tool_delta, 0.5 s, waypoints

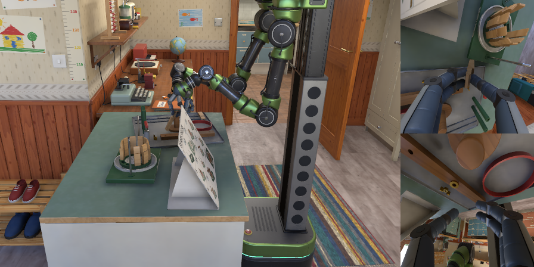R -54 654 1845, 43 82 -37, 47 15 87, 31, tips 0 -24 145, 12 24 146, -12 23 147. L -107 591 1621, -34 93 -17, -91 -37 -17, 3, tips 0 12 144, 12 -8 146, -12 -8 146. Base. Camera 790, 1 39 92, 100 -2 0

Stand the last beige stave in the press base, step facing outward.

R527625496505536550501t500500500i500500500m500500500 L620667535548496454497t500474486i500522488m500520490 B500500500
